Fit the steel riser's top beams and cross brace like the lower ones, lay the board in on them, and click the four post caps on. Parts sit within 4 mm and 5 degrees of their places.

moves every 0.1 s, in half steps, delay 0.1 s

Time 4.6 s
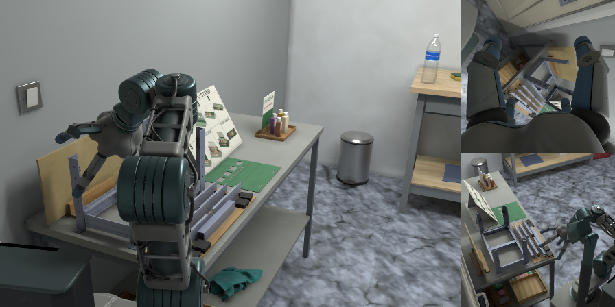C522 R424606490449573546526463589160t500407658i593500658m500593658r407500658e470579401

hold
Ri503500499r497500499
Ri511500495r489500495
Ri518500490r482500490
Ri522500486r478500486
Ri515500490r485500490
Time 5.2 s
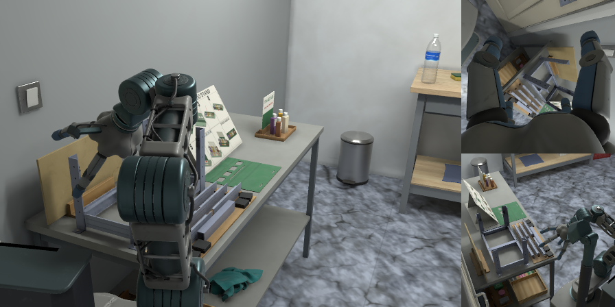C522 R424606490449573546526463589160t500407658i609500649m500593658r391500649e470579401

Ri512500491r488500491
Ri508500494r492500494
Ri506500495r494500495
Ri504500496r496500496
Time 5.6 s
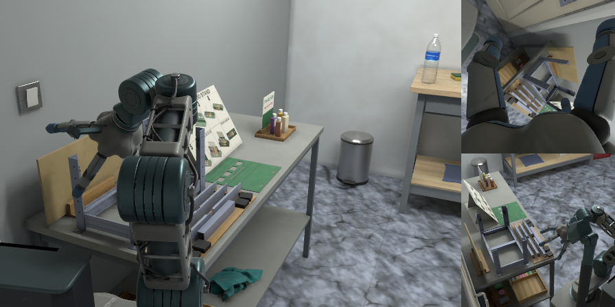C522 R424606490449573546526463589160t500407658i622500640m500593658r378500640e470579401

R500494500
R500480500e500482500
R500464500i501500500r499500500e500464500
R500452500i500500501r500500501e500454502
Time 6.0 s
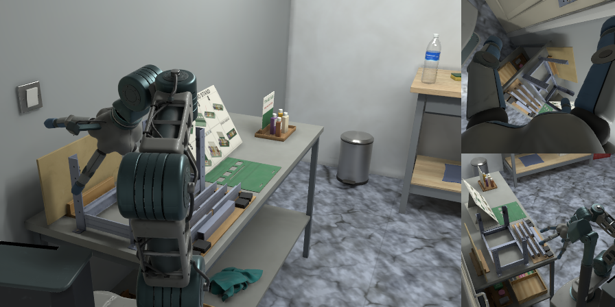C522 R424601490449573546526463589160t500407658i624500638m500593658r376500638e470575401

R500450500i500500501r500500501e499454504
R500454502e498456502
R500468500e501460496
R500484500e501476494
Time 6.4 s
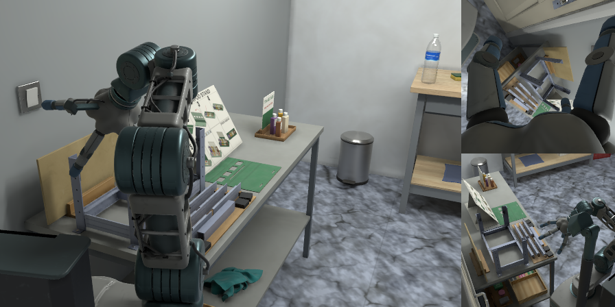C522 R424592490449573545526463589160t500407658i624500638m500593658r376500638e470566401

hold
hold
hold
hold
R501504504503494495500t500504500m500496500
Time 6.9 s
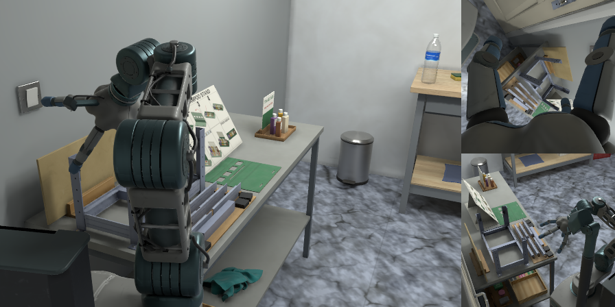C522 R424592490449573546526463589160t500407658i624500638m500593658r376500638e470565401

R504508507508486488500t500512500m500488500
R506514517516472478500t500512500
R509520523521460471500t500511499m500489499
R510526527523452465500t500511500m500490500
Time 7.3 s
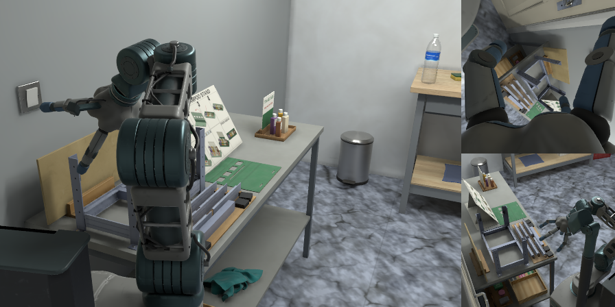C522 R425594493451575544508453588145t500419658i624500638m500582658r376500638e471565404

R510528529525450462500t500512500m500489500
R510528531525448464500t500512500m500488500
R510526531525446464500t500511500m500489500
R510526529523446465500t500512500m500489500
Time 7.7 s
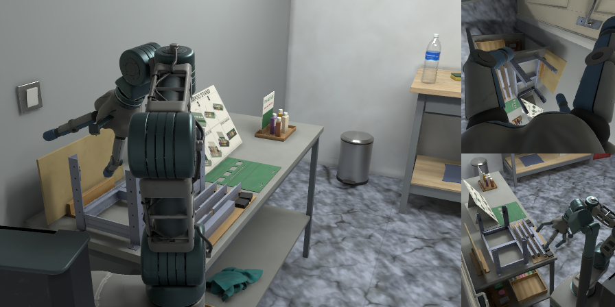C522 R427601499455580540463443573117t500433658i624500638m500569658r376500638e473564411

R510528529523446465500t500512500m500489500
R510528529521444465500t500512500m500489500
R510526529521444465500t500512500m500489500
R508526529520444467500t500512500m500488500
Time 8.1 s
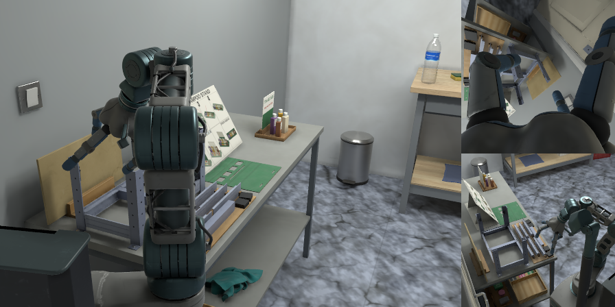C522 R429607505461585536424448540090t500448658i624500638m500557658r376500638e473564418

R510528529520442467500t500512500m500488500
R510528531518442468500t500513500m500487500
R510526531518442470500t500513500m500487500e500492531
R510526529516440470500t500513500m500487500
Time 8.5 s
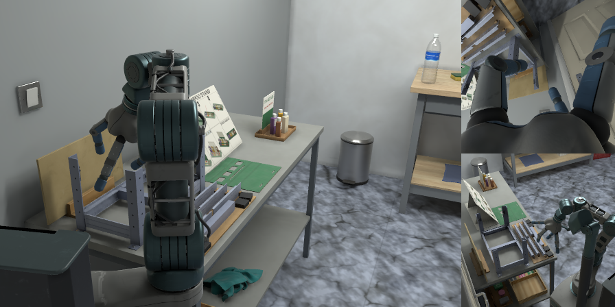C522 R432613511466589532406466497060t500464658i624500638m500542658r376500638e473563425

R510526527516438470500t500513500m500487500
R508528529514438471500t500512500m500487500
R510528529512440471500t500506500m500487500
R510526527513442473500t500502499m500496499
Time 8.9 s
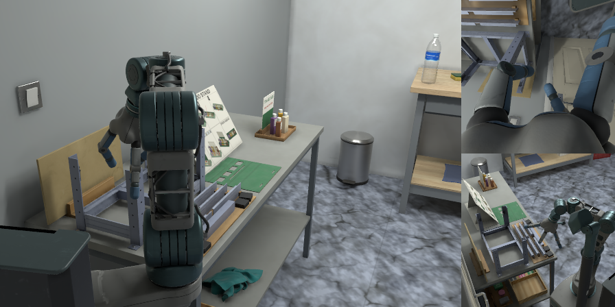C522 R434619517472592527413488452029t500480658i624500638m500527658r376500638e472562433

R509522525512444477500t500509496i499500501m500489495r501500501
R506516519509458484500t500502500i500500499m500495500r500500499
R505510513506474489500t500506498i499500501m500489496r501500501
R503506505503488493500t500511494i496500504m500480490r504500504
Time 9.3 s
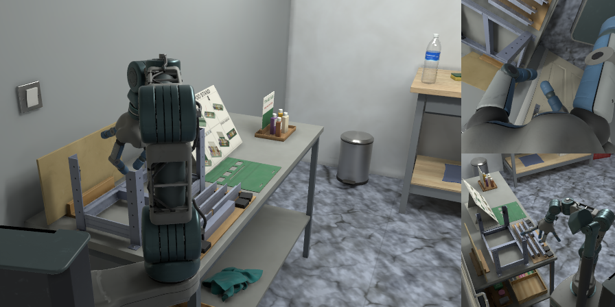C522 R436623521476594524435503424014t500485656i623500639m500518656r377500639e471562438

R500502502t500498501i501500499m500501501r499500499
Rt500500501i499500501m500499500r501500501
Rt500492504i503500498m500510506r497500498
hold
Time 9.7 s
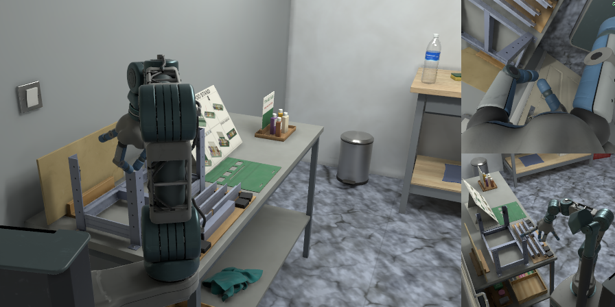C522 R436624522478594524438505422005t500487656i622500640m500511654r378500640e471562438

B501500495
B502500487
B503500477
B504500468
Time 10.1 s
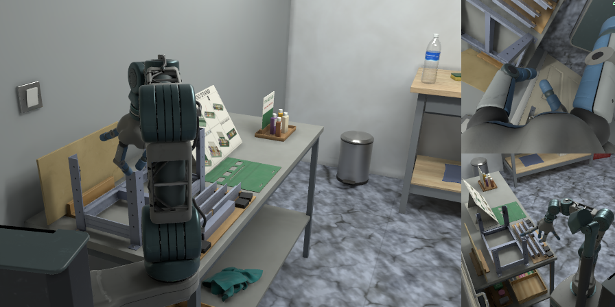C522 R439624522479594525435505424016t500483657i624500638m500517657r376500638e471562437

R502498500 B506500460
B508500453
B508500446
B509499439
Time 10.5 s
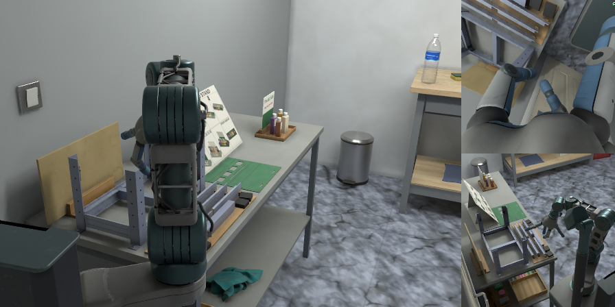C522 R452624523482594527426505432016t500483657i624500638m500517657r376500638e474562434

B510499433
R502500500 B511499429
B511499425
B512499422
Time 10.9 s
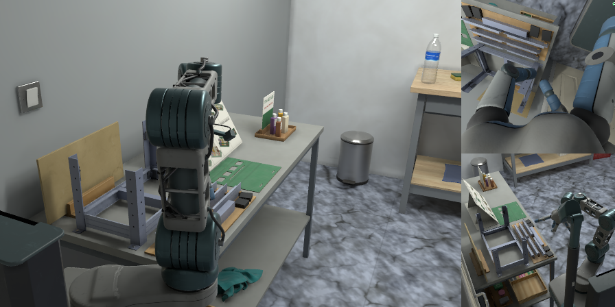C522 R475624520487594530414505449016t500483657i624500638m500517657r376500638e478562428

B512499420
B512499419
R500500500 B512499419
B513499420
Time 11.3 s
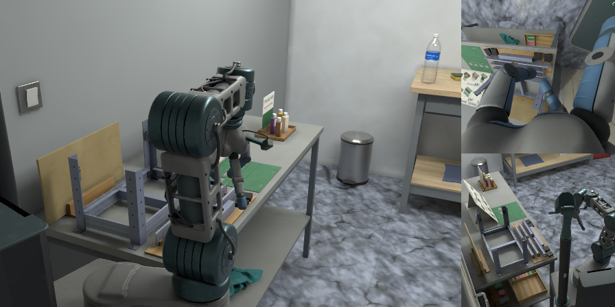C522 R500624511495594532404505471016t500483657i624500638m500517657r376500638e481562421

B512499423
B511499426
B510499430
B510499435
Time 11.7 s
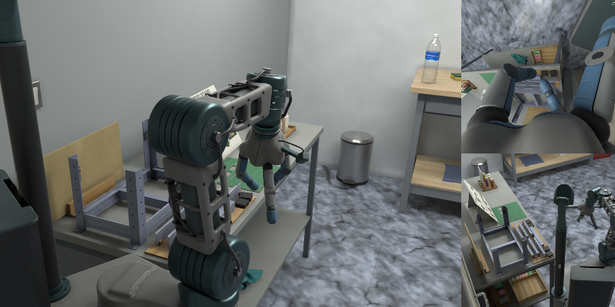C522 R521624497503594533400505494016t500483657i624500638m500517657r376500638e481562414

B509499441
B508499448
B507499456
B506500464
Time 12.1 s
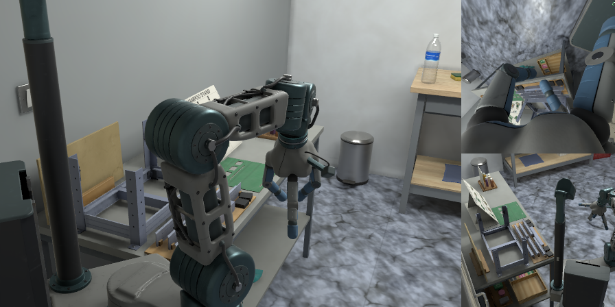C522 R534624483509594532401505512016t500483657i624500638m500517657r376500638e481562409

R500500502 B504500472
R498500502 B503500480
B501500489
B502500497
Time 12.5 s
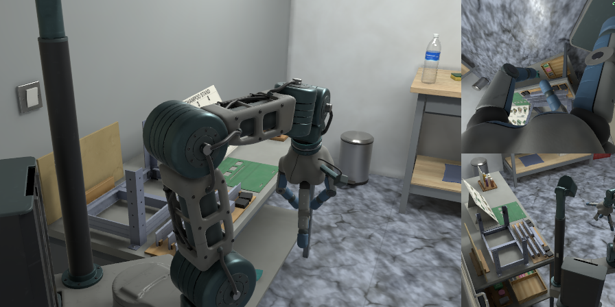C522 R539624477511594531402505520016t500483657i624500638m500517657r376500638e481562407

B506500501
B512500504
B519500507
B526500510
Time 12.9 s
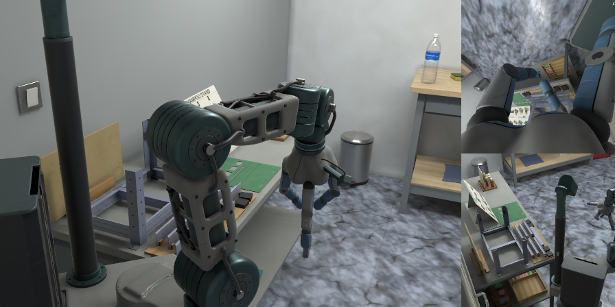C522 R542624478511594531402505519016t500483657i624500638m500517657r376500638e486562409

B533500512
B539500514
B545501516
B550501517
